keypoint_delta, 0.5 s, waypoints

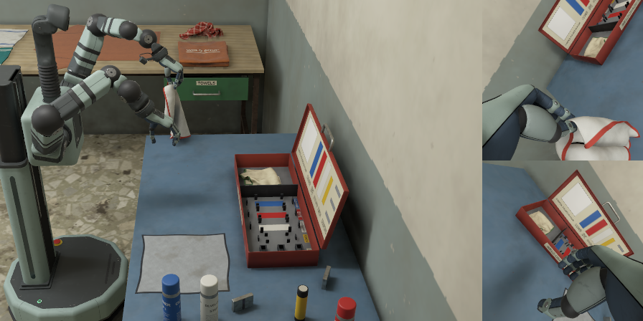R -223 892 1594, 0 100 0, 100 0 8, 52, tips 12 7 105, 18 72 105, 3 72 106, -11 72 102. L -230 881 1999, 1 100 0, -99 1 12, 0, tips 12 -32 105, 17 -42 106, 3 -41 105, -11 -39 102. Base. Camera 1132, 1 52 86, 100 -3 0

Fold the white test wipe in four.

R500500500495500499504500500t500500500i500500500m500500500r500500500 L499497508500499497500499503t503475488i499516493m501507496r500500500 B500500500
